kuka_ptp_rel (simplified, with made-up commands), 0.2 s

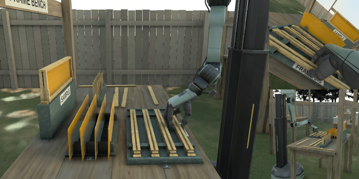R joints -64 3 100 -36 -87 66, 391 370 25, 4 1 -100, 100 -9 4, 22, tips 19 34 149, 31 75 151, 8 76 150, -14 52 68. Torso joints 705. Base. Camera 680 1304 440, -10 -96 -26, -99 10 0

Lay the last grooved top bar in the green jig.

PTP_REL {A1 0.00, A2 0.07, A3 0.23, A4 0.01, A5 -0.25, A6 -0.18}
GRIP(7.0)
SET_thumb({thumb_x -1.9, thumb_y -12.7, thumb_z 3.4})
SET_index({index_x 1.2, index_y 6.4, index_z 1.6})
SET_middle({middle_x 0.2, middle_y 5.0, middle_z 1.8})
